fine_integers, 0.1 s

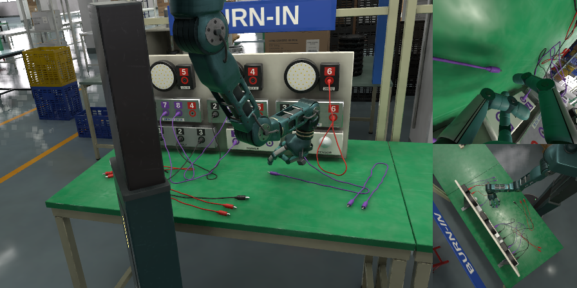R 411 230 53, -47 53 -71, -47 53 70, 37, tips 0 30 106, 22 13 152, -22 13 152. Base. Camera -232 -895 676, 32 87 -39, 93 -37 -7
41133,22968,5349,9547,-25035,-10327,3718,0,2992,10592,2196,1268,15243,-2199,1270,15225,0,0,0

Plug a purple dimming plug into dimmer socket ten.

41275,22609,3941,9141,-25287,-10430,3694,0,2984,10598,2251,1233,15253,-2236,1225,15221,4,0,2
